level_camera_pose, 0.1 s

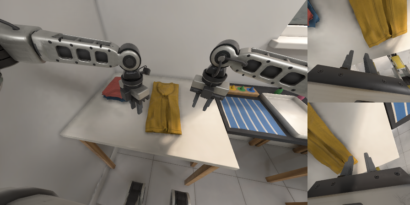R 192 312 296, -1 100 0, 88 1 -47, 32. L -73 320 289, -2 100 -2, 72 0 -69, 32. Base. Camera 438, 0 70 71, 100 0 0
R548578324499600500588501453032 L482580322498600498572500431032 B500500500

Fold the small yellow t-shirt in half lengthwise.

R546579323498600501583502444032 L483581321498600499567501425032
